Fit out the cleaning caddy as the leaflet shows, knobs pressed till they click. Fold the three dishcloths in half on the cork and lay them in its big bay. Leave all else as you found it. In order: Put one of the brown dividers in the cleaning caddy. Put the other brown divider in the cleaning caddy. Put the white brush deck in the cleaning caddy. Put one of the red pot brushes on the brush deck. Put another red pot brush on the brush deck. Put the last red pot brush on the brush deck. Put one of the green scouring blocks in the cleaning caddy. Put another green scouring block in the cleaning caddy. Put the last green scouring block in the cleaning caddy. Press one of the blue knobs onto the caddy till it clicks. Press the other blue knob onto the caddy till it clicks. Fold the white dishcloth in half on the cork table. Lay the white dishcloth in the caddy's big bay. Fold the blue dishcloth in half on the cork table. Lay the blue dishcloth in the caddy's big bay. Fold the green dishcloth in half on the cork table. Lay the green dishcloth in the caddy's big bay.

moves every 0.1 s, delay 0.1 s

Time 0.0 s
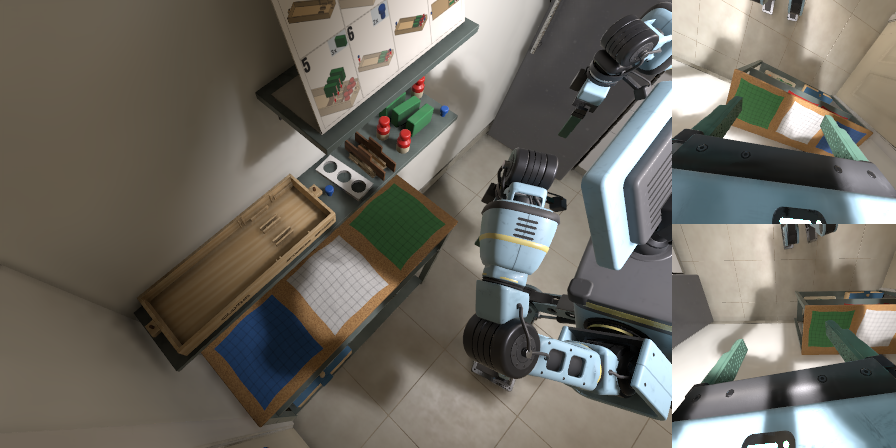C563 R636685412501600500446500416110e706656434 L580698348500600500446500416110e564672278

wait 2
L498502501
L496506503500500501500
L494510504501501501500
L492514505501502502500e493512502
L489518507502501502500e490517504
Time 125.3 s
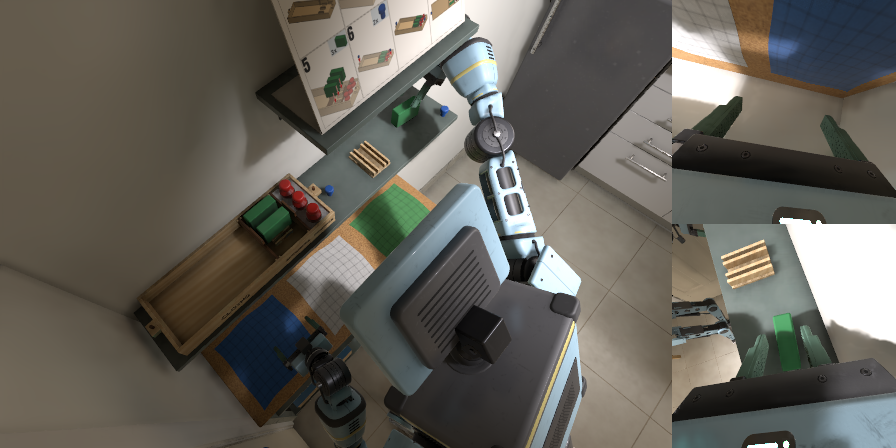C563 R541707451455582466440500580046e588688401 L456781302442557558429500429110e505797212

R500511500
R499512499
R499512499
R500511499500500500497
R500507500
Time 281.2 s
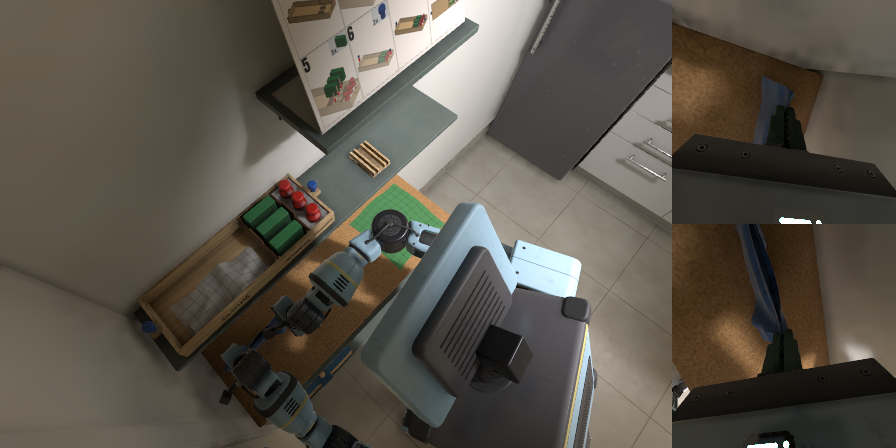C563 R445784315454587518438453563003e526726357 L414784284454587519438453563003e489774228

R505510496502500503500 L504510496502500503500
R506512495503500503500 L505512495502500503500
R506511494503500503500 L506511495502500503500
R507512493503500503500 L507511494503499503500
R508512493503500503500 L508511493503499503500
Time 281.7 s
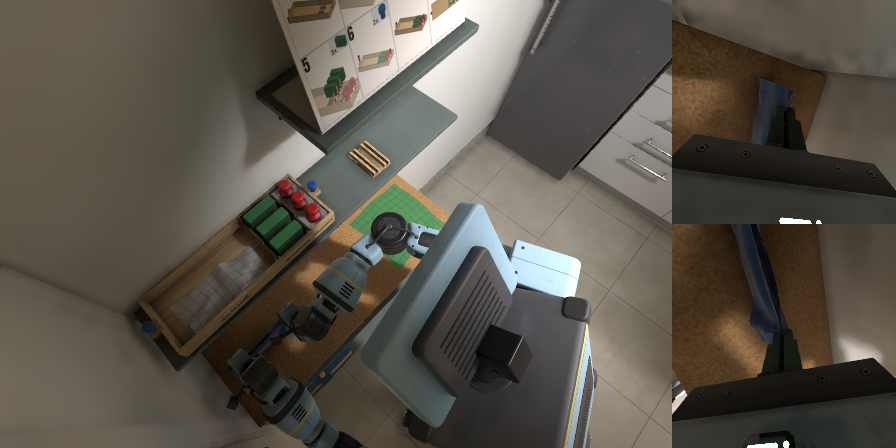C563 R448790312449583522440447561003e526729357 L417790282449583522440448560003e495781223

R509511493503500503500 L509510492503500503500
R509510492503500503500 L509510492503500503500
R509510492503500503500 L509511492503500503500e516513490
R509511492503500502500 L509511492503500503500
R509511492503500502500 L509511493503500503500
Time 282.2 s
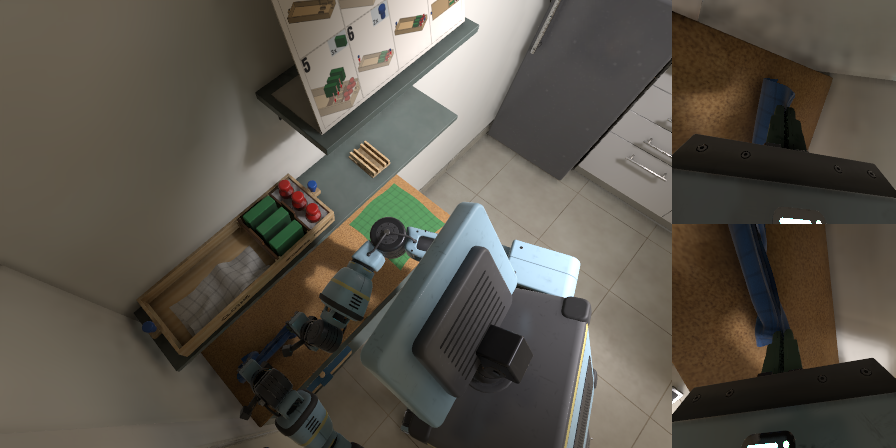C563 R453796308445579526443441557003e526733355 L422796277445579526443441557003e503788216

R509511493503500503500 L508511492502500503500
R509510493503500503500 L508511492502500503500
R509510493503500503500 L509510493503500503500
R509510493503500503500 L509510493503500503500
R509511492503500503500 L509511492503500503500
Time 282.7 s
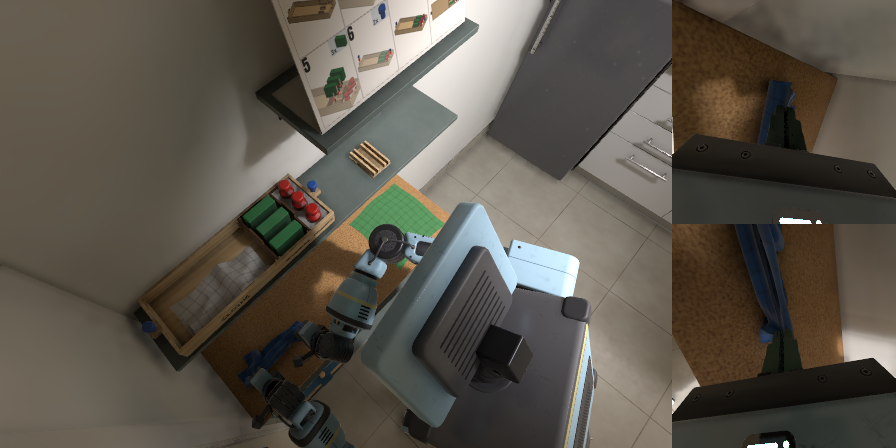C563 R458802304441575531446435554003e526737352 L427802273441575530446435554003e511793209

R509511492503500503500 L508510492503500503500
R509510492503500503500 L508510492503500503500
R509510493503500503500 L508510493503500503500
R508510493503500503500 L508510493503500502500
R505506496 L505506496
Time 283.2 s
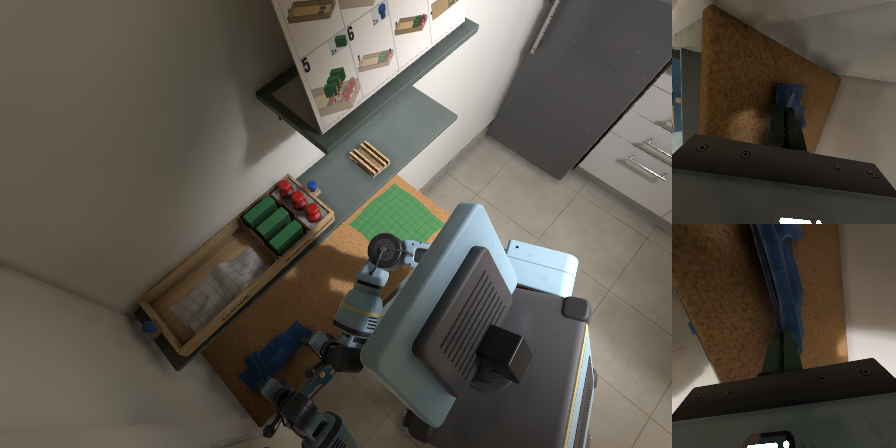C563 R463807300437569534450429550003e525741348 L432807269437570534450430550003e520797202

L502502499500500501500
L500500500
hold
R500500500
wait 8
R500500500500500500514 L500500500500500500514
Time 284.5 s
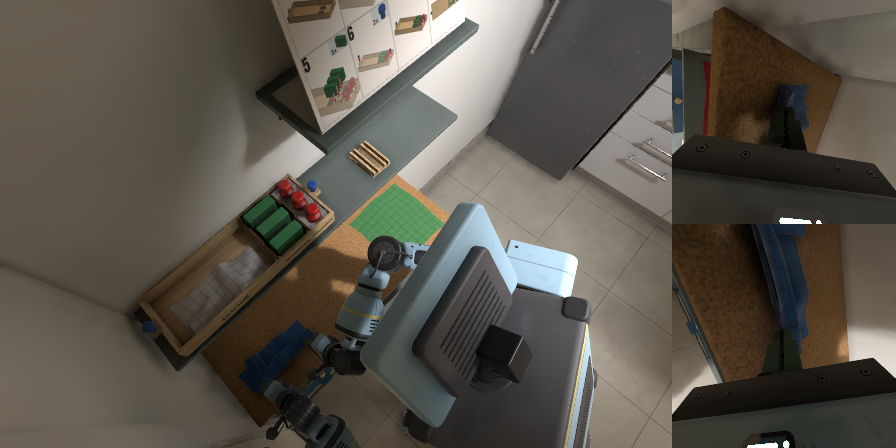C563 R464808300436569535450429550003e525742347 L432808269436569534450429550003e521797202

hold
hold
hold
hold
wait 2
R503497497 L503497497
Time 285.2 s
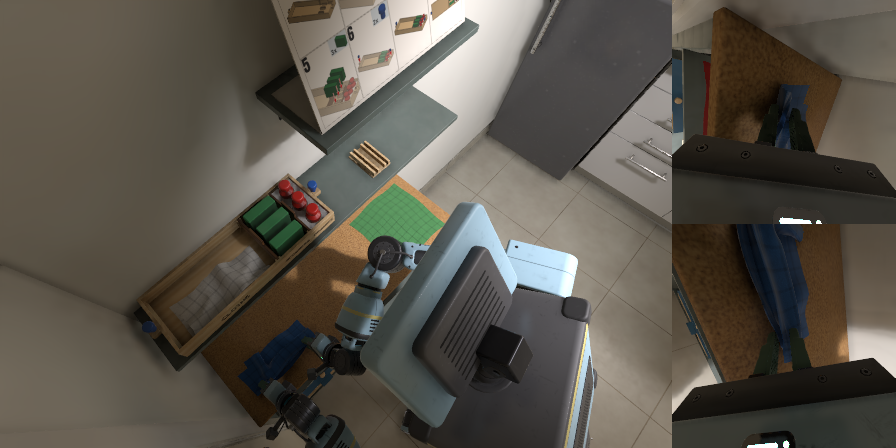C563 R464808300436569535450429550017e525742347 L432808269436569534450429550017e521797202

R506494494499500499500 L507495494500500499500
R507493492 L508493492
R507493493 L508493492
R507493492 L507493493e504502497
R507492492499500498529 L507493493499500498529e501501499
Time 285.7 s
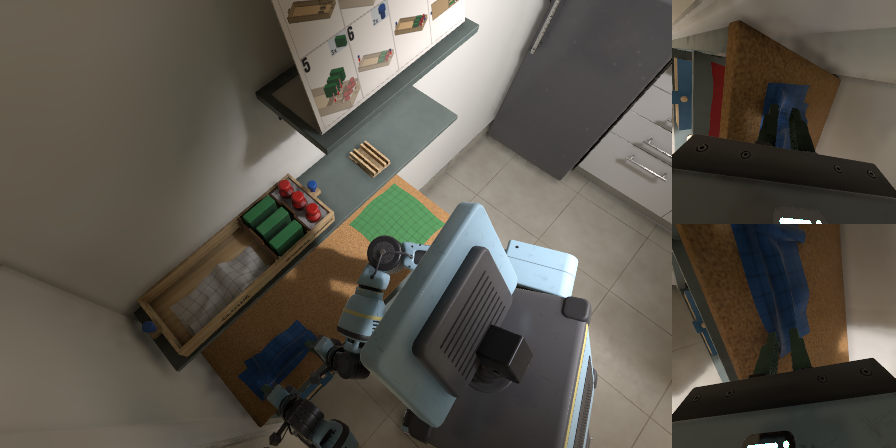C563 R467804296437570534450430551017e525741347 L436804265437570534450430550017e523797199

R506489494495500494500 L506489494495500494500e489497505
R505485496490500491500 L504484496490500491500
R505483496488500489500 L504482497488500489500
R504483496489500489500 L505483496489500489500
R502489497493500493500 L503490497493500493500
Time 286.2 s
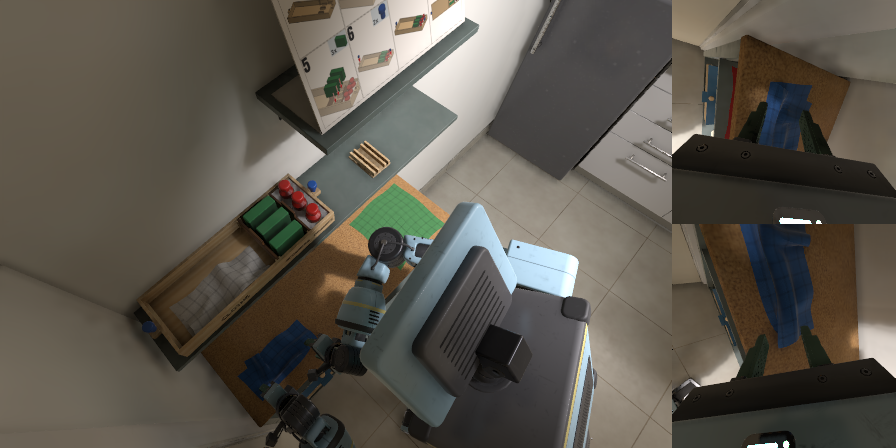C563 R470796293449583522440448560046e526737352 L439796263449583522440447560046e512793204

L501497499
hold
hold
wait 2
Le493495490
L500499501e484489478
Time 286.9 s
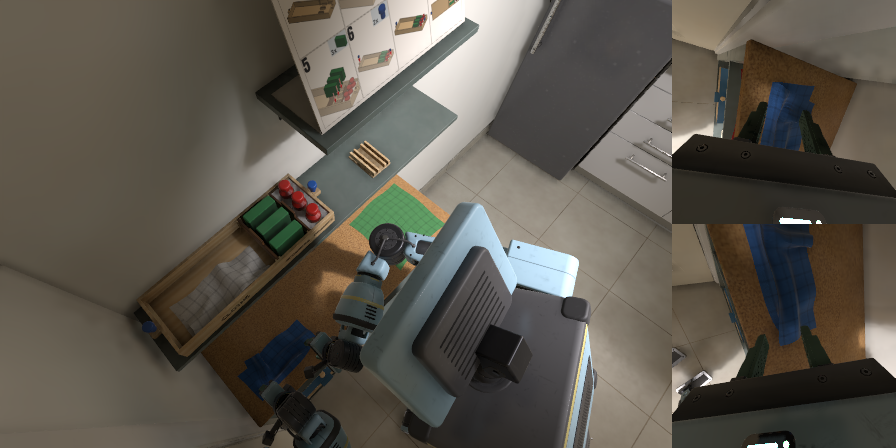C563 R470796293451585520439450562046e526737353 L439796262451585520439450561046e509792203

Le480486474
Le481484475
Le481483476
Le481481477
L500500501e481480478
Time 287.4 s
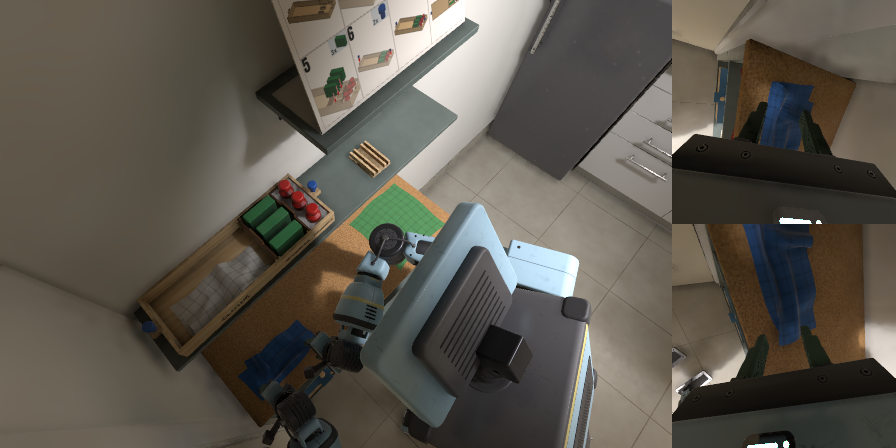C563 R470796293451585520439450562046e526737353 L439796262451585520439450561046e498783190

L497500503500501499460e480478485
L499500500500500500460
L501502501500500499463
hold
hold
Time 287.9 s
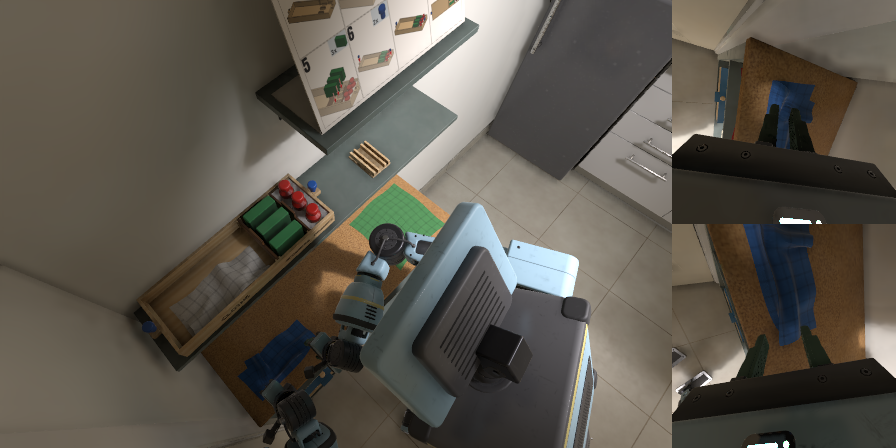C563 R470796293451585520439450562046e526737353 L440796263451585520438451561001e497782189

hold
hold
Le507507507
Le515515516
Le519519521
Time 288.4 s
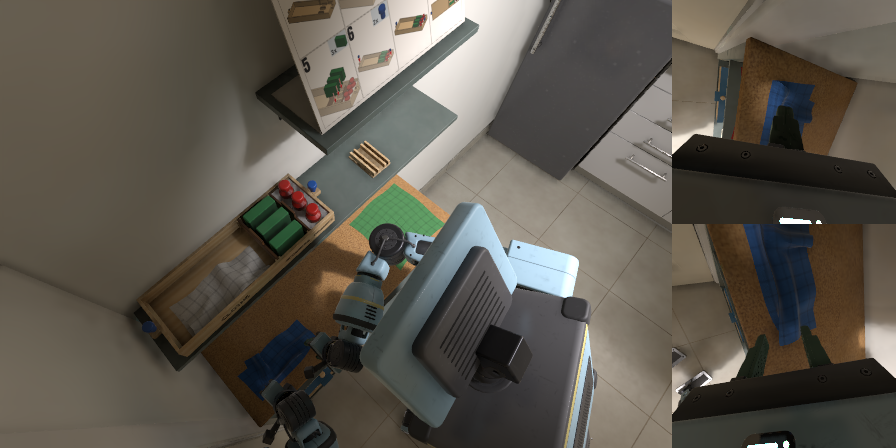C563 R470795293451585520439450562046e526736353 L440796263451585520438450561000e500785193

Le520518524
Le520516525
L499500499e520514526
L500501499e519512525
Le512507516
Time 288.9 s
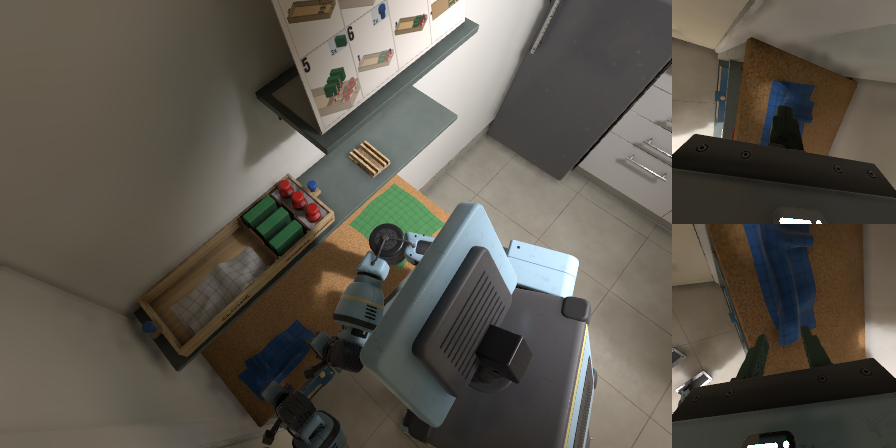C563 R470796293451585520439450562046e526737353 L439796263451585520438450561000e510793206

hold
hold
hold
R499502502499500499500 L489502510499500499500
R498503504498500498500 L478504520499501497500
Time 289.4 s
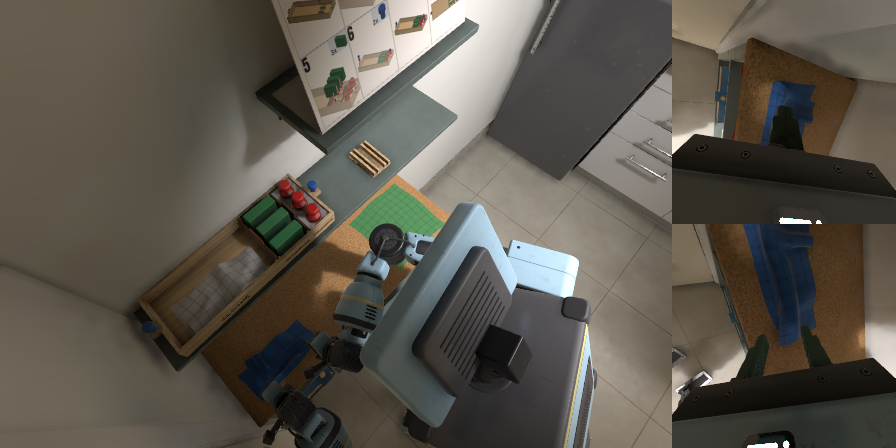C563 R470796293451585520439451562046e526737353 L438796264452585519438451562000e510793209

R498504506497500497500 L473505525499501495500
R498504506497500497500 L474506525498501495500
R498504505497500498500 L474505525498501496500
R498503504497500498500 L475505523498501496500
R497503504498500498500 L481509519498501496500
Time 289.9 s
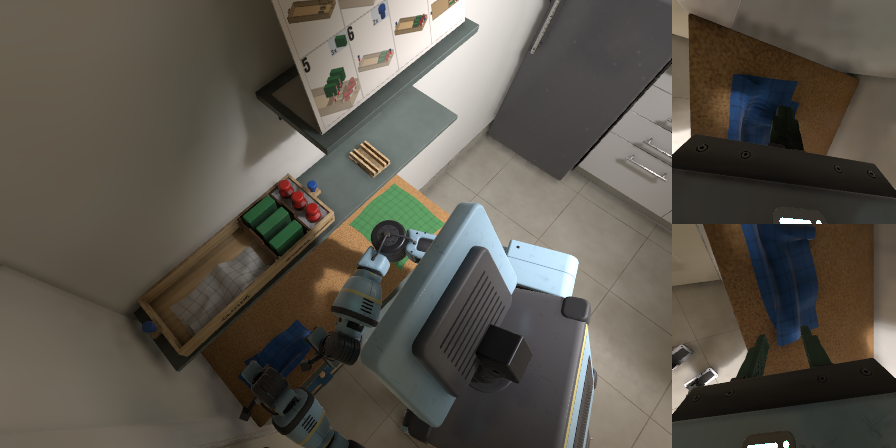C563 R469798296456588515436457564046e528738356 L424799277460590517435459564000e497784221

R497503504499500498500 L488514514497501497500
R498504502498500498500 L492516512497500498500
R498503502498500498500 L492516512496499498500
R498503503 L492516512496500497500
R498503502499500499500 L493514512497500497500
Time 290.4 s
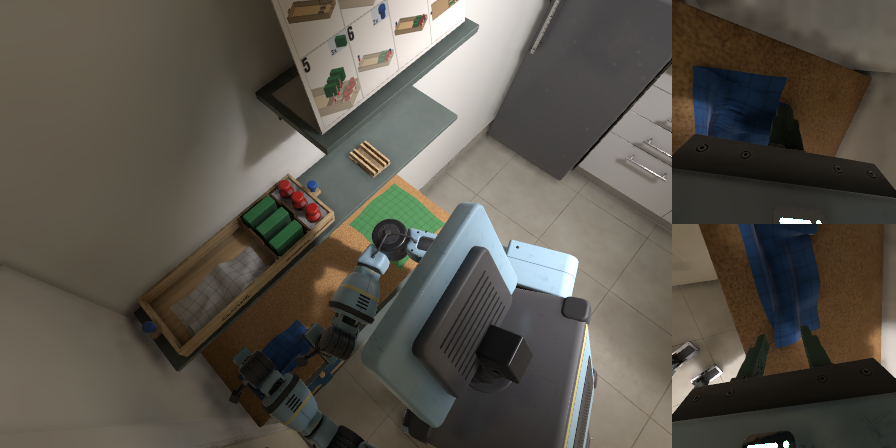C563 R467799298459590513435461565046e528738357 L418807284465593511433467567000e493778229

R499502501499500499500 L496509507
L499503502499500500500
hold
hold
hold
hold
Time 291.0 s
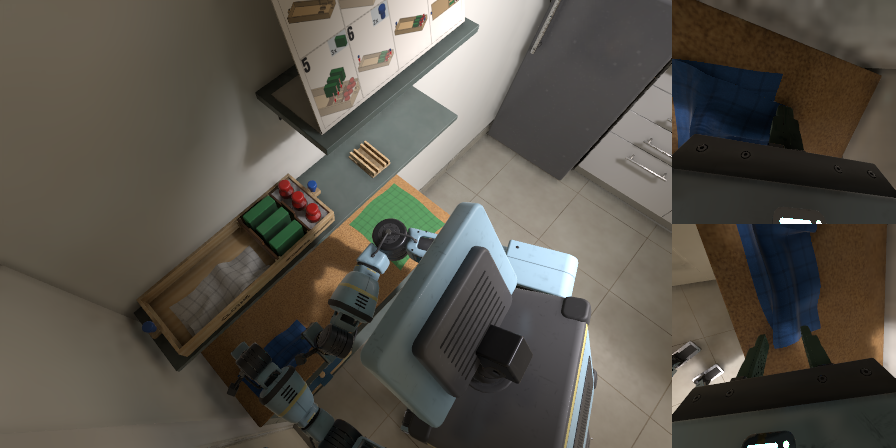C563 R467800298460591512435462566046e528739357 L417810286466594509433469568000e492776231

L499501500
hold
L499501501
L500501501
L500501501
L500501500
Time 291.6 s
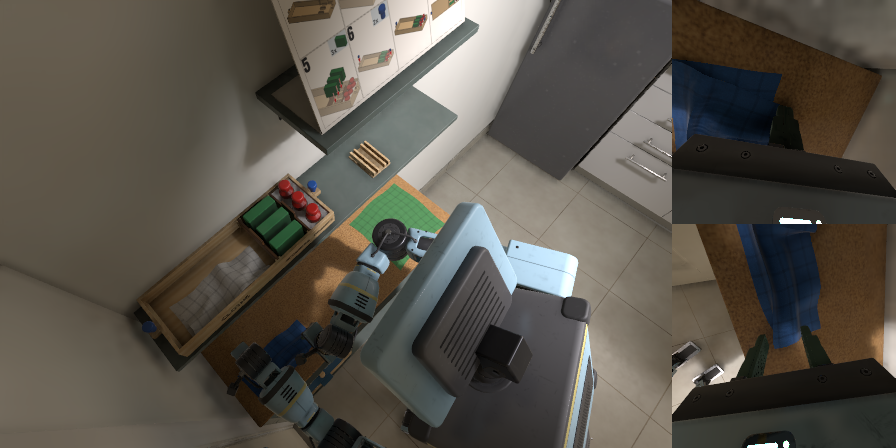C563 R467800298459591512435462566046e528739357 L417810286466594509433469568000e492776231

L499501500
L498501499
L497501497498499501500
L496501496
L496501497498499501500
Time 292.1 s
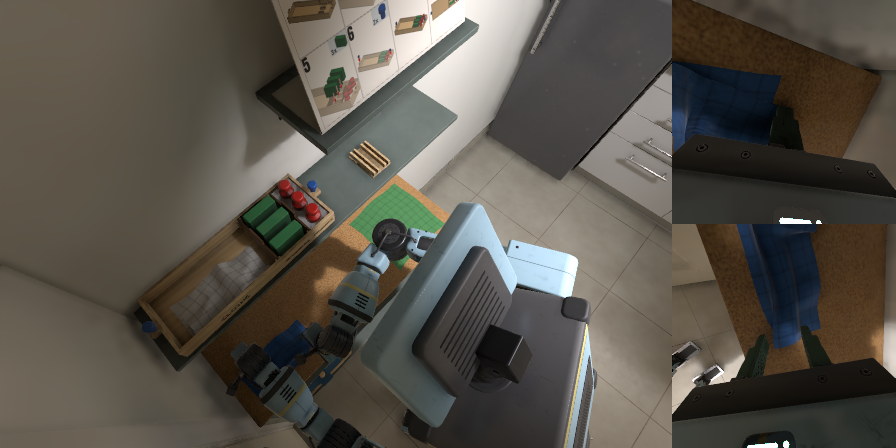C563 R467800298459591512435462566046e528739357 L416811285465593507433470568000e491775231

L496501497497499501500
L497502497497499501500
L497501497498500501500
L496501496498500502500
L496501496497499502500
